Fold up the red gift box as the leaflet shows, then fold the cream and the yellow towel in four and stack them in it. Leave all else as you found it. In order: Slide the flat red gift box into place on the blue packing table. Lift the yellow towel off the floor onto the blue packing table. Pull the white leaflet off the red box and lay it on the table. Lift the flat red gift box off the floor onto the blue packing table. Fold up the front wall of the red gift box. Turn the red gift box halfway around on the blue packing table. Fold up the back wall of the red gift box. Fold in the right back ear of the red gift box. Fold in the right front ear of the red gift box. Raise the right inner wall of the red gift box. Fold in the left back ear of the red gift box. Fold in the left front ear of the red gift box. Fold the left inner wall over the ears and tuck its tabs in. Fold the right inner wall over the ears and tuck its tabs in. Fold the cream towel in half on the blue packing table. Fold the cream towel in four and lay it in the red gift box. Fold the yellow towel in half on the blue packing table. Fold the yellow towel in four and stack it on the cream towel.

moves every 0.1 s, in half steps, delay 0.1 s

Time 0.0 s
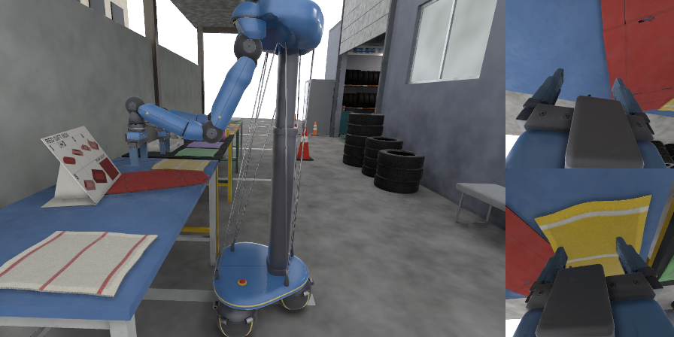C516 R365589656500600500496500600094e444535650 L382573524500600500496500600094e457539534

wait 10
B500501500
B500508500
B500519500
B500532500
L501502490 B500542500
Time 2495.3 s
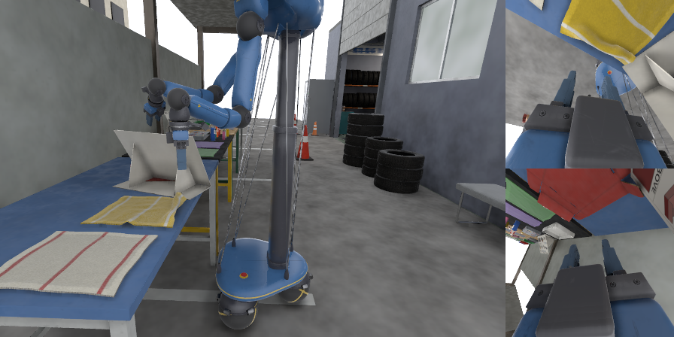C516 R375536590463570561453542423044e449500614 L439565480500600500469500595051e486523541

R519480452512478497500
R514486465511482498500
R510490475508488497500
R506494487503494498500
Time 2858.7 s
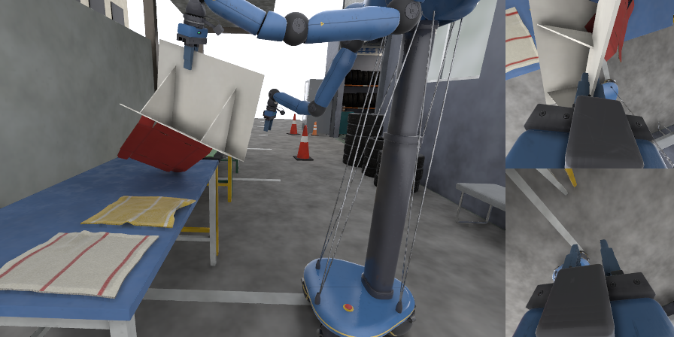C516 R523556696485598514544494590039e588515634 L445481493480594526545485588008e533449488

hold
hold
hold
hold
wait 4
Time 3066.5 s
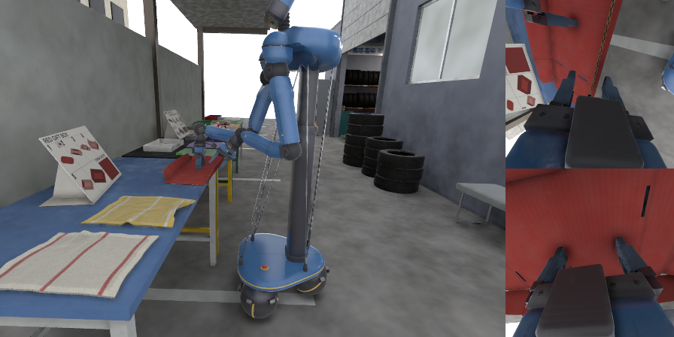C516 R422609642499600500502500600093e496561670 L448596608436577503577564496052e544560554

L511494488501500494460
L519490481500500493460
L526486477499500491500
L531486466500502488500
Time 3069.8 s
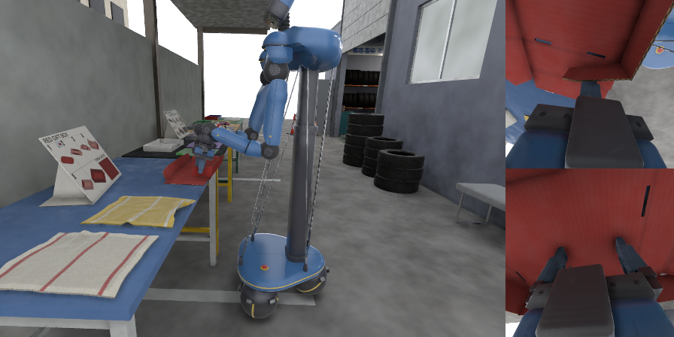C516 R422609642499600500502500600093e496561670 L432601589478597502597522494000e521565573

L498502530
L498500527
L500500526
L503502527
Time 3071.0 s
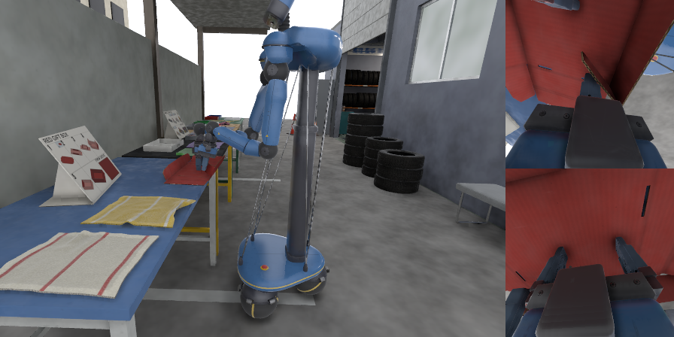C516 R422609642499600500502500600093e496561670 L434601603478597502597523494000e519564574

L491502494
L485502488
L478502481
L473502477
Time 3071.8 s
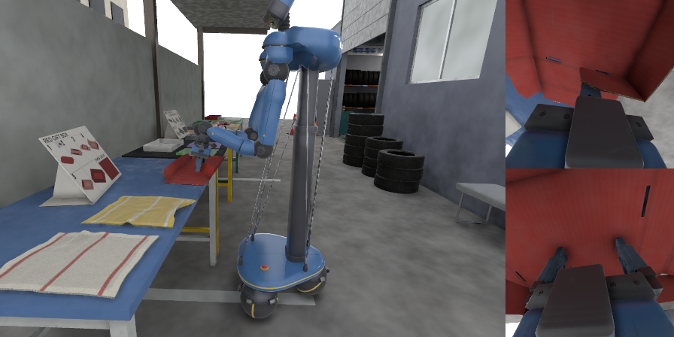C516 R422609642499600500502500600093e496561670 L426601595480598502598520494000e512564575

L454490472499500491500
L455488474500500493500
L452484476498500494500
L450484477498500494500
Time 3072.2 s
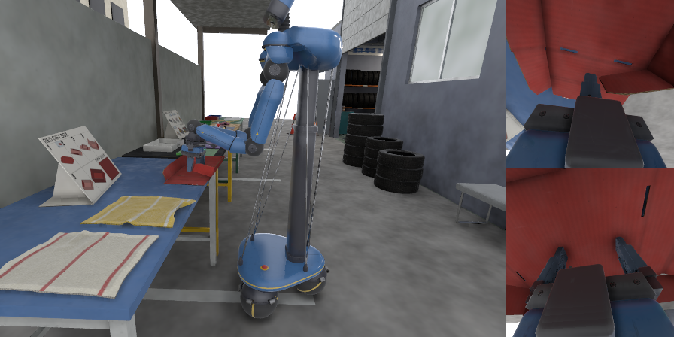C516 R422609642499600500502500600093e496561670 L416598588487599502599513494000e497561576

L449486480500500496500
L450486482500500496500
L449486483500500496500
L449486483500500496500
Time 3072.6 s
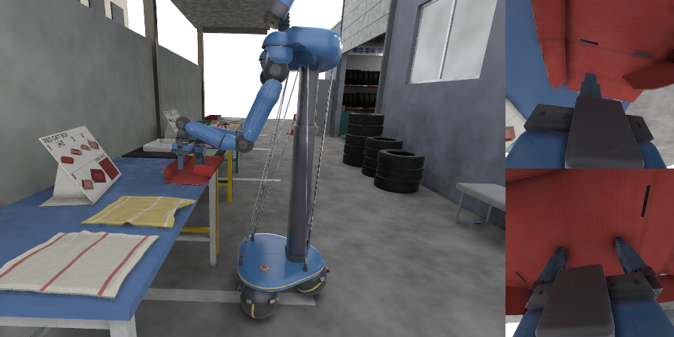C516 R422609642499600500502500600093e496561670 L405594584491600501599509494000e485556576

L448488485500500496500
L448490488500500496500
L446494494500500496500
L445500499500500496500
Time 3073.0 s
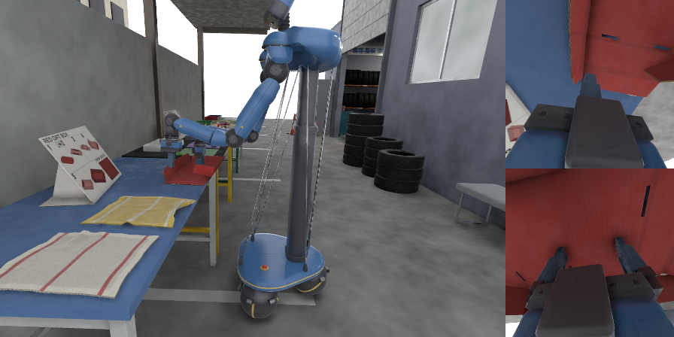C516 R422609642499600500502500600093e496561670 L394592581494600501600506494000e473549575

L444502502498500494500
L444504502500500493500
L450514503
L459528502501500497500
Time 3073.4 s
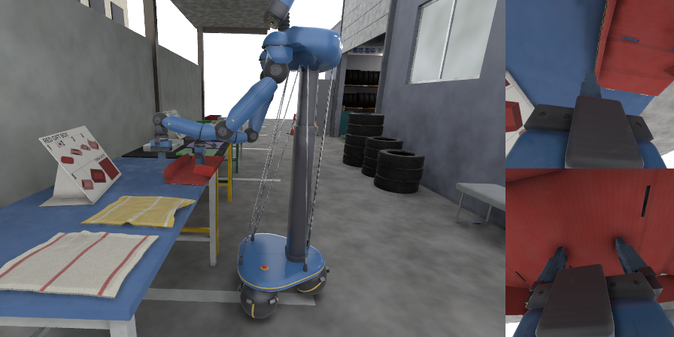C516 R422609642499600500502500600093e496561670 L382592582499600501600501494000e461539576

L472536501
L486536500
L493530500
L496522500
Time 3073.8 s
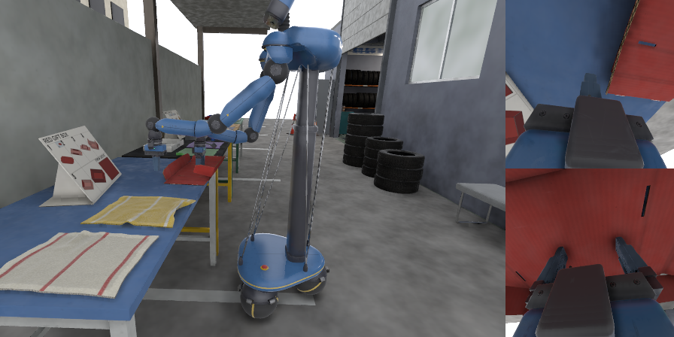C516 R422609642499600500502500600093e496561670 L378599582500600501600500494000e457535576

L497512499
hold
hold
L521504496
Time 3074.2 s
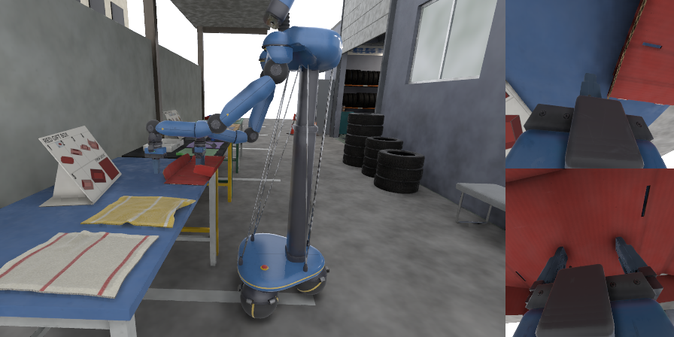C516 R422609642499600500502500600093e496561670 L378601582500600501600500494000e457535576

L546504490
L552502488
R504524500 L545502493
L542504499
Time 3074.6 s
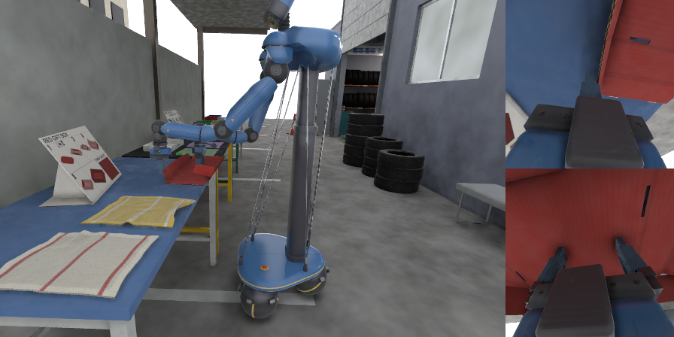C516 R422609642499600500502500600093e496561670 L387601580499600501600501494000e468545575

L541504505499500498500
L540504510
L540504518
L537504524
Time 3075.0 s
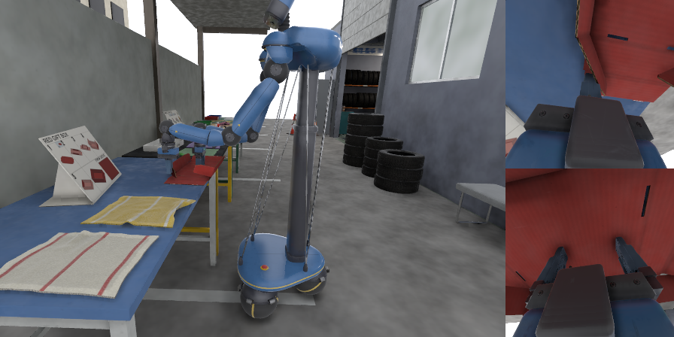C516 R422609642499600500502500600093e496561670 L397601582500600500600501494000e477551576

L531502530
L525502539
L518504543
L511504543
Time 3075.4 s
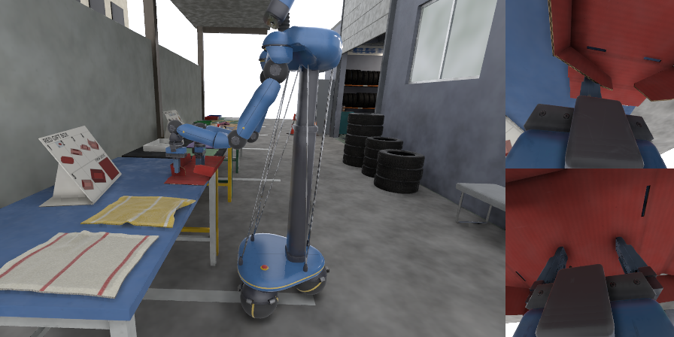C516 R422609642499600500502500600093e496561670 L404601589500600500600500494000e482554578

L504502540
L499502536
L496502531
L494502528
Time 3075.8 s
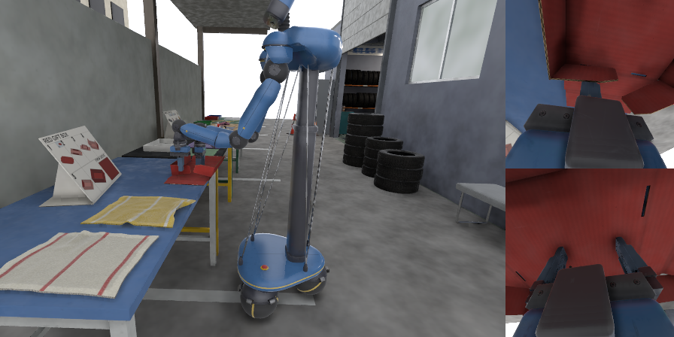C516 R422609642499600500502500600093e496561670 L405601598500600500600500494000e482554581

L492502529
L490502530
L488502529
L490502518
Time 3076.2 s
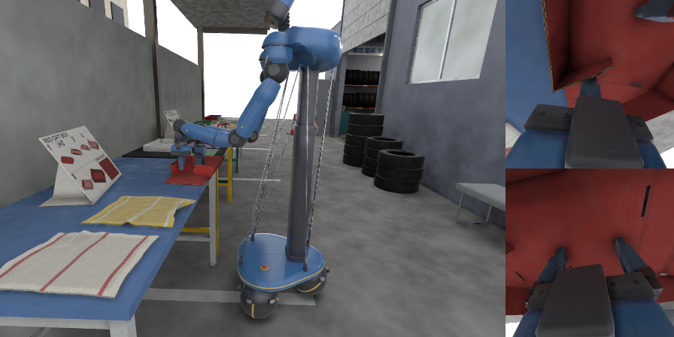C516 R422609642499600500502500600093e496561670 L404601604500600500600500494000e480552584

hold
hold
hold
L498502508
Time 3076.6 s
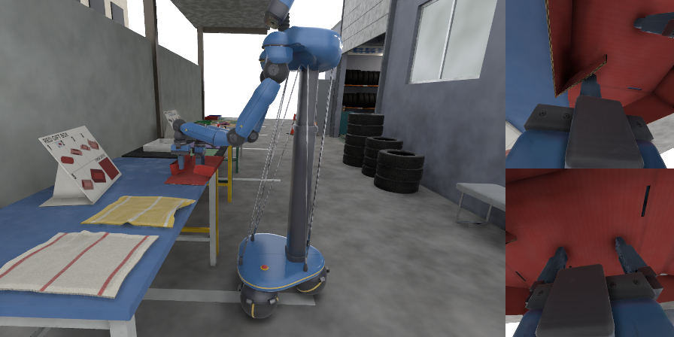C516 R422609642499600500502500600093e496561670 L403601605500600500600500494000e479552584

L496502517
L496502512
L498502501
L508502486
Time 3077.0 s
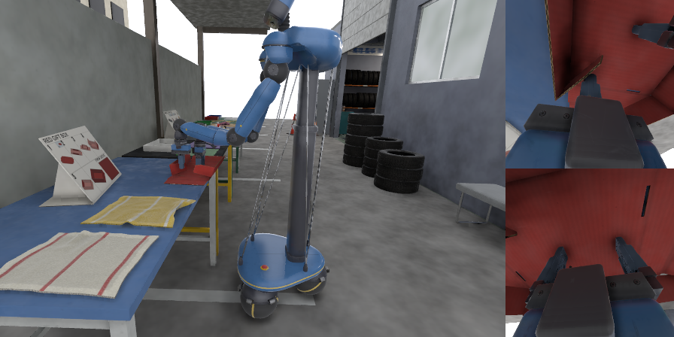C516 R422609642499600500502500600093e496561670 L403601608500600500600500494000e479552585

L518502472
L514504463
L505504459
L499502461
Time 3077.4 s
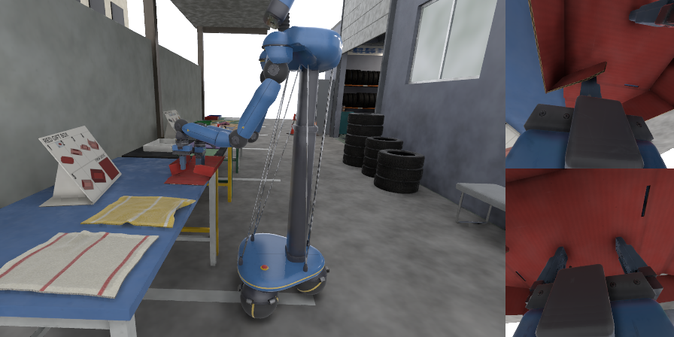C516 R422609642499600500502500600093e496561670 L406601601500600500600500494000e483554582

L494502461
L490502459
L485502457
L480502458
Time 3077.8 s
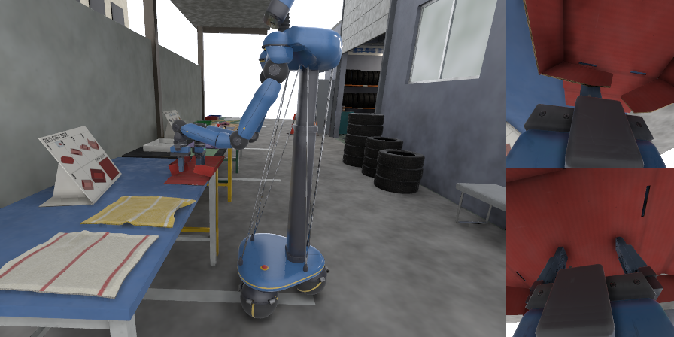C516 R422609642499600500502500600093e496561670 L405601592500600501600500494000e483554578

L478502462
L485502476
L493502493
hold
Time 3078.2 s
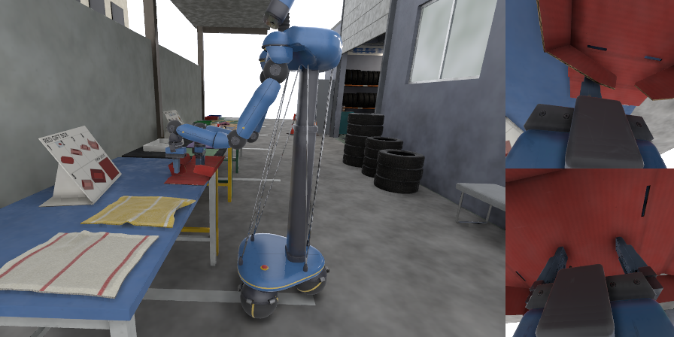C516 R422609642499600500502500600093e496561670 L402601586500600501600500494000e481553577

hold
R504526500 L497500499
Re508494502 L497494499e500492500
Re508484502 L497486499e500482500
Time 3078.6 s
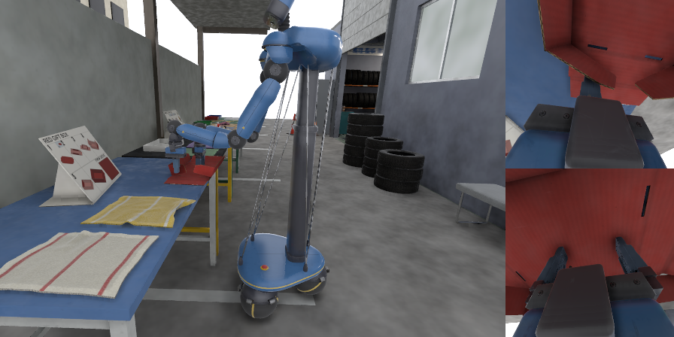C516 R422609642499600500502500600093e496560670 L402600586500600500600500494000e481553577

Re508476502 L496478500e500474500
Re508472502 L497474499e500470500
Re507468503 L497470499e500466500
Re506464501 L497466499e500462500
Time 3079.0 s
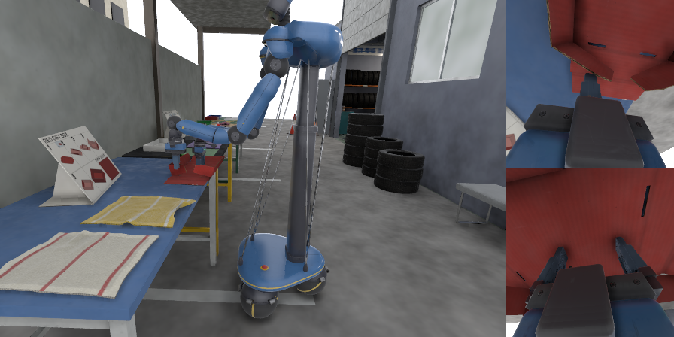C516 R422609642499600500502500600093e496553670 L402594586500600500600500494000e481546577

Re506464501 L496466500e500462500
Re503466501 L496468500e500464500
Re503470501 L496472498e500470500
R504524500e502476499 L496478498e500474500
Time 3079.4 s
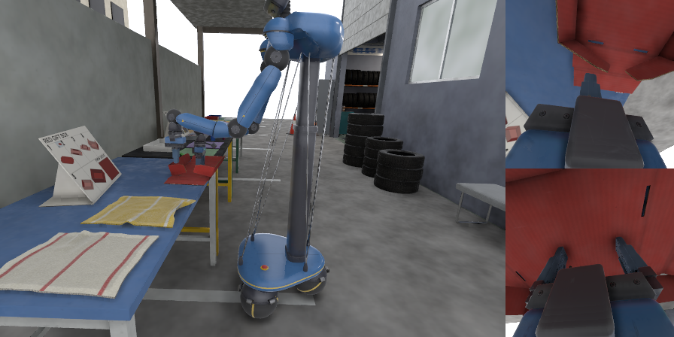C516 R422609642499600500502500600093e496546670 L402586586500600500600500494000e481538577

Re502482499 L497486499e500482500
L496492500e500490500
hold
hold
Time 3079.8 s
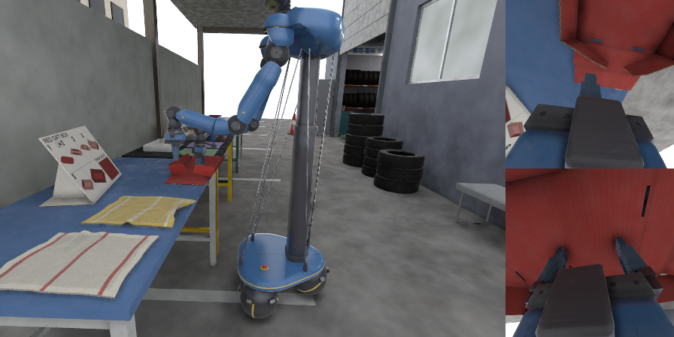C516 R422609642499600500502500600093e496543670 L402583586500600500600500494000e481536577

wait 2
R504518500
R504514500
R510510501502496499500
R514510500502494499500
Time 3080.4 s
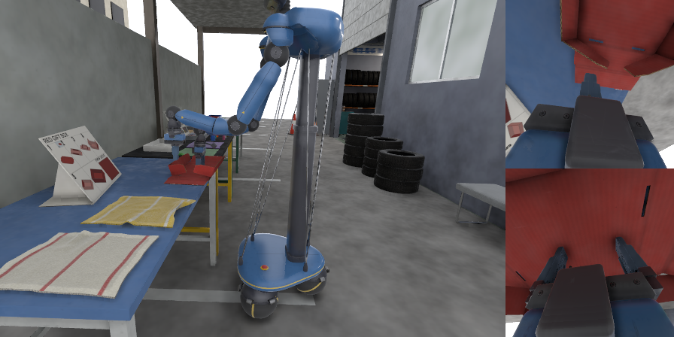C516 R422609642499600500502500600093e497543670 L402584586500600500600500494000e480536577

R517510501502494499500
R518508503502494499500
R518508503
R515508502502494499500
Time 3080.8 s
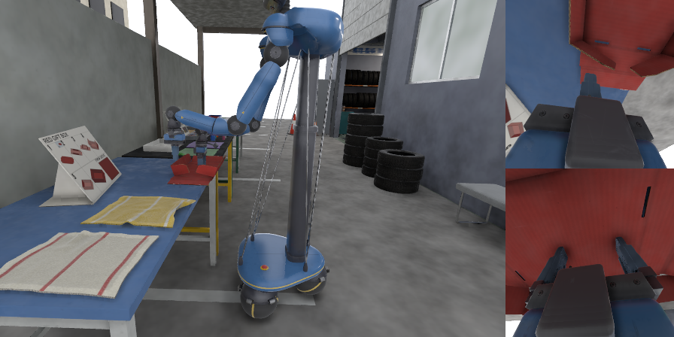C516 R425609642500600500498500600094e499544671 L402584586500600500600500494000e480536577

R515508502502494499500
R515508502502496499500
hold
hold
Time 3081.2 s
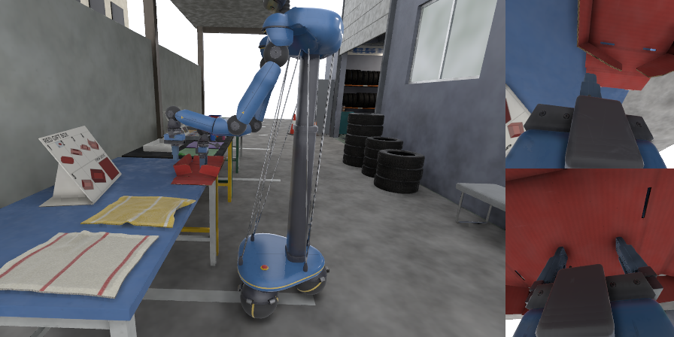C516 R427609642500600500495500600094e501544672 L402584586500600500600500494000e480536577

hold
R504512502
R504516502
R504522502
R504524502
R504524502502498499500
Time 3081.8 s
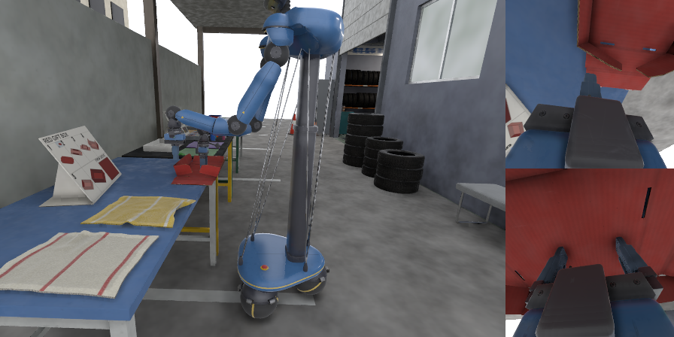C516 R427609642499600500495500600094e501544672 L402583586500600500600500494000e480536577

R504526502
hold
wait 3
L501502494502496499500
L507504489505490497500
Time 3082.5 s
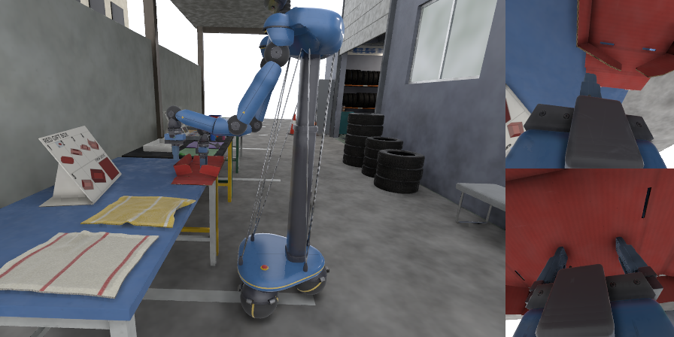C516 R427609642500600500495500600094e501544672 L402583586500600501600500494000e480536577

L513506483507484493500
L518506477509480492500
L525506472511474491500
L529506467512468490500
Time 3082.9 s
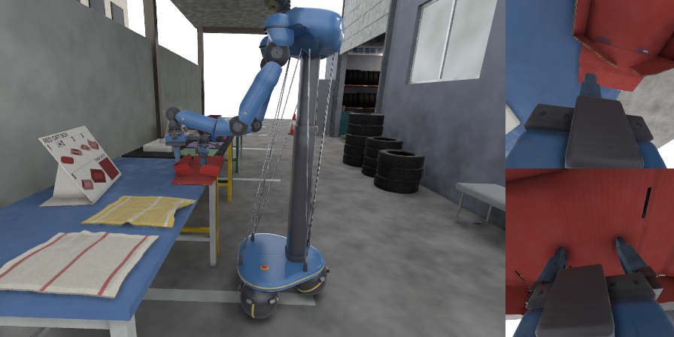C516 R427609642500600500495500600094e501544672 L407584581504600507600496507000e482537574

L530506465511466488500
L530508465513468487500
L530508465514468489500
L530506465514466489500
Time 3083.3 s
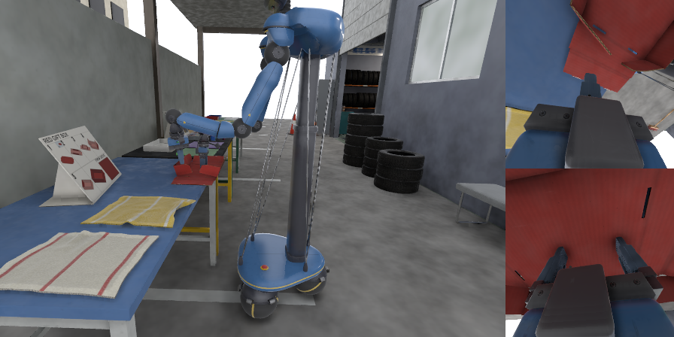C516 R427609642500600500495500600094e501544672 L415585573509598520593484534000e488539568

L531506466514466489500
L528508466512468490500
L530510469511468488500
L531512474513468487500
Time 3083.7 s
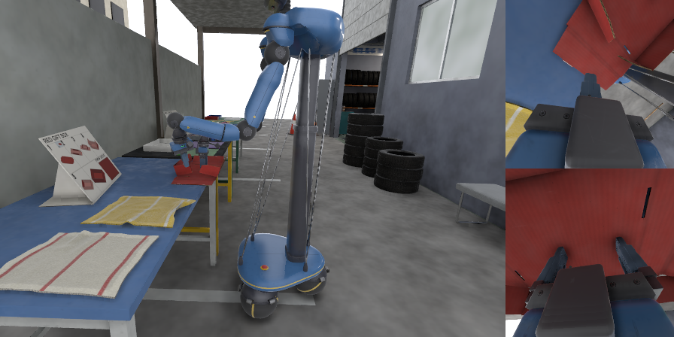C516 R427609642500600500495500600094e501544672 L422586565510594532580473554000e493541564

L532518480513468487500
L535522485511468488500
L535522487511468488500
L536524489513468487500
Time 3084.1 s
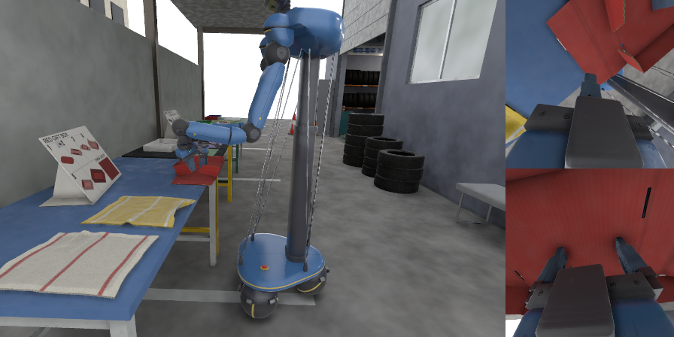C516 R427609642500600500495500600094e501544672 L431590561509589544561460569000e500543563

L536526489513468487500
L536526489513468487500
L536526489513468487500
L536526489511466488500
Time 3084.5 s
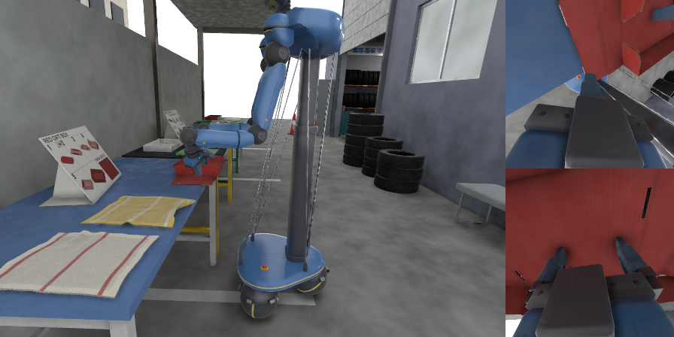C516 R427609642500600500495500600094e501544672 L439596559505584555538448576000e507545563

L536526489511466488500
L534524490511468488500
L530522491511474488500
L523518492508478490500
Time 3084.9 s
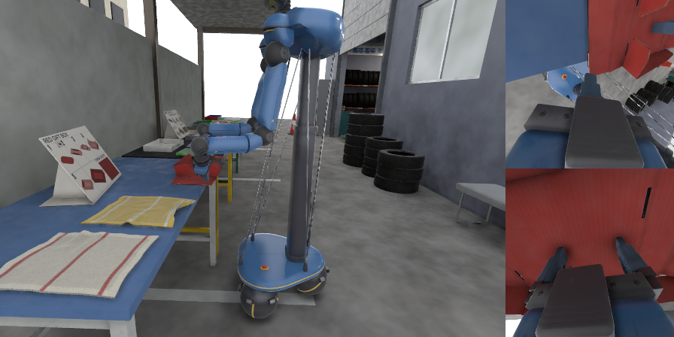C516 R427609642499600500495500600094e501544672 L447600557498579561517440578000e513546565

L517514494505482492500
L511510495504488495500
L503506498
hold
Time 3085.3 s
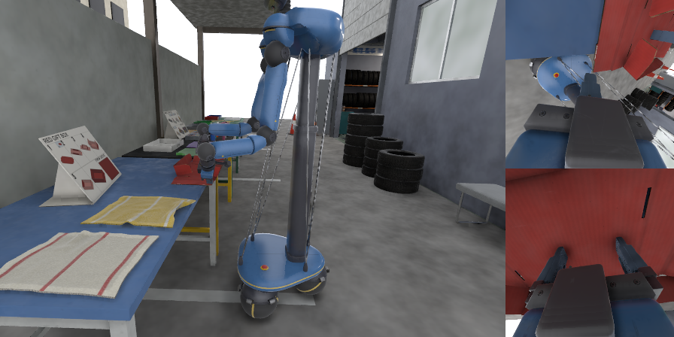C516 R427609642499600500495500600094e501544672 L451603555494576564505436577000e516546566

hold
L498522504501500497500
L500542507
L498546515
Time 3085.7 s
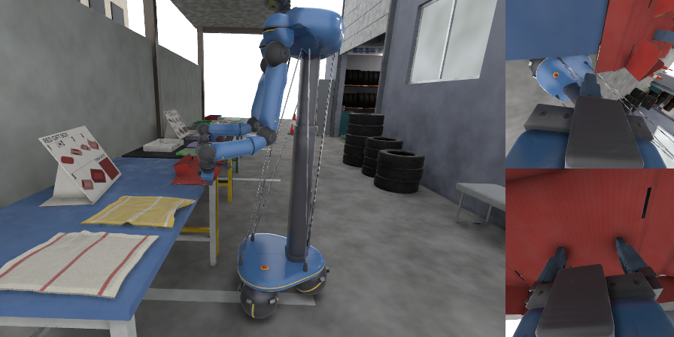C516 R427609642500600500495500600094e501544672 L451607556495576565504435576000e516546566

L498542523
L498532527
L497518528
L497498521
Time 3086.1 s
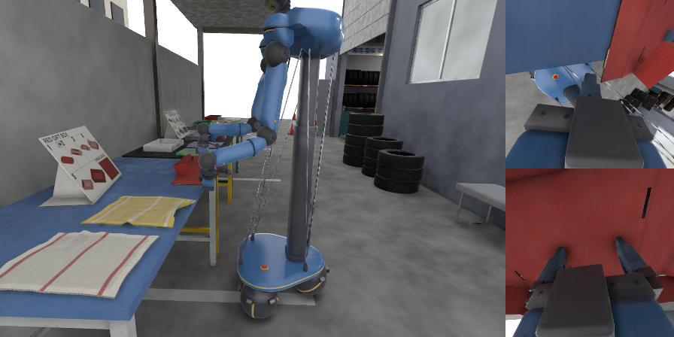C516 R427609642500600500495500600094e501544672 L451614561495576565504436576000e516547566

L497482514
L496476509
L498474508
L496474509
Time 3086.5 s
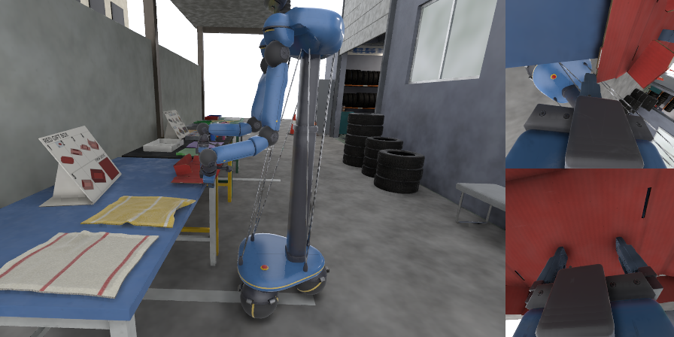C516 R427609642500600500495500600094e501544672 L451609564495577564504436577000e519547569

L495474510
L491474513
L489476516
L488476515
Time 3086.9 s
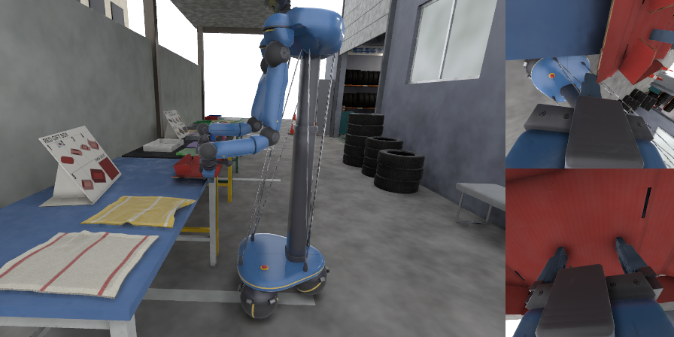C516 R427609642499600500495500600094e501544672 L450603565495577564504436577000e520547569

L485476514
L482478513
L484482512500502500500
L488490507
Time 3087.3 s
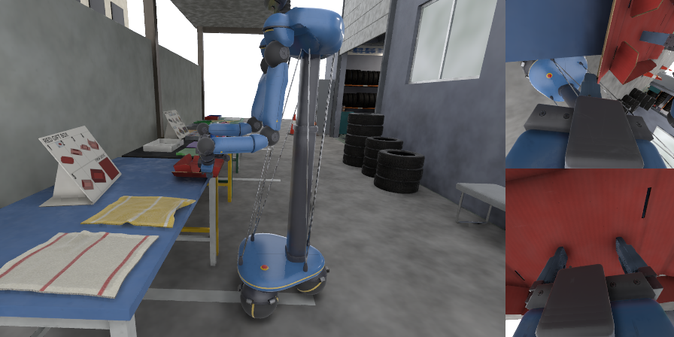C516 R427609642499600500495500600094e501544672 L448599568495576564504436577000e520547570

hold
hold
hold
L488498507504500500540
L478494514509500499540
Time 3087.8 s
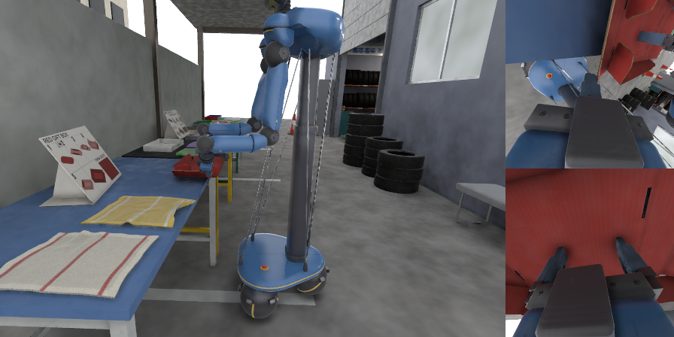C516 R427609642499600500495500600094e501544672 L448598569496576564505436577000e519547569

L472494520512500500540
L470492524513500499540
L471488525513500499540
L470484528514500496540
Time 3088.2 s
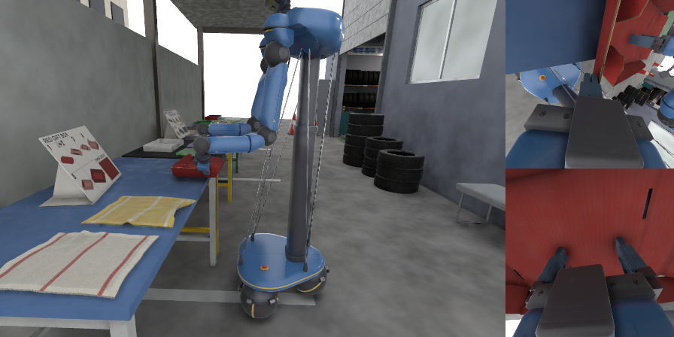C516 R427609642500600500496500600093e501544672 L443595573496570571505429570016e515546567

L469484529517502497527
L467486530518500498500
L468490532516500499500
L471492533514500496500
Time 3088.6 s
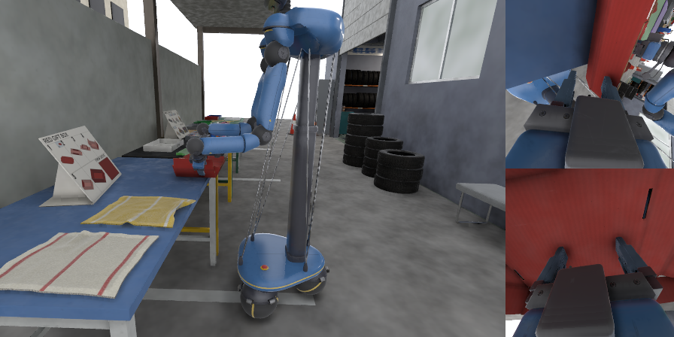C516 R427609642499600500496500600093e501544672 L437592579498561579504421561050e509546565

L473494532513500494500
L471496533514500496500
L471500533511498495500
L474502533508498495500
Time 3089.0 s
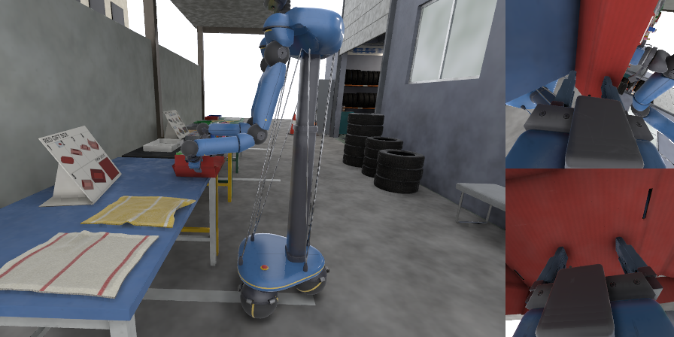C516 R427609642499600500496500600093e501544672 L431590586501552585502415552050e503544564

L477504531
L478506528
L487506517
hold
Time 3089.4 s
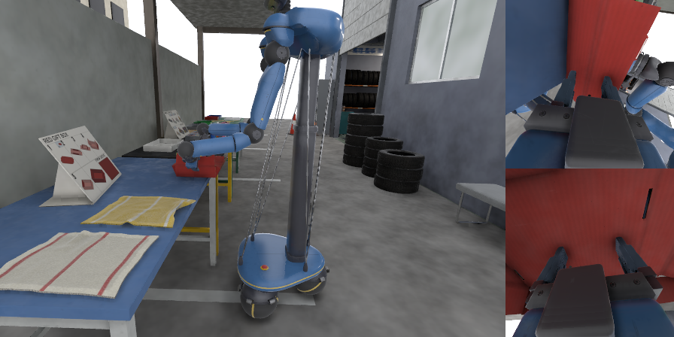C516 R427609642499600500496500600093e501544672 L427591592501550587500413550050e500544565

L496502500
hold
L495504503500500500500
L492506510
L490510518
